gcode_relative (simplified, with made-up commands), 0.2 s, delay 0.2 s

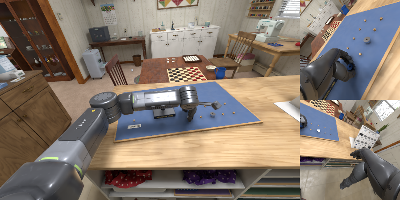R 428 -264 300, 0 0 -100, 100 0 0, 96, tips 15 -12 123, 21 106 124, 4 106 125, -13 107 122, -28 104 102. L 636 135 28, 0 0 -100, -99 -12 0, 25, tips 15 -27 124, 24 -67 125, 6 -67 125, -10 -40 65, -21 -39 58. Base. Head 31 29. Camera 160 53 492, 66 46 -60, 52 -85 -8

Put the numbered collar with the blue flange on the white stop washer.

T2 G91 G1 X-0.4 Y4.0 Z17.6 A0.0 B0.0 C0.0 S9.3
T2 M100 (middle) 0.0 1.5 -0.3
T2 M100 (ring) 0.0 0.0 -1.3
T2 M100 (little) -0.2 -0.1 -1.0
